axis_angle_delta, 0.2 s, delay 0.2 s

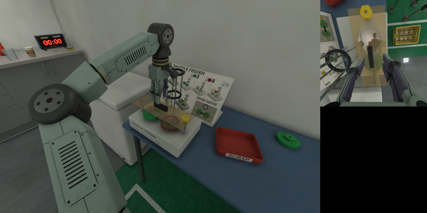R 711 -185 205, 2 -1 -100, -46 89 -2, 48. Base. Camera 239 -27 514, 76 -25 -59, -31 -95 0

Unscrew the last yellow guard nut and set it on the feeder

position: -6.4 -2.7 -0.9; rotation: 0.02 0.02 -1.00 48.8
base: 0.0 0.0 0.0
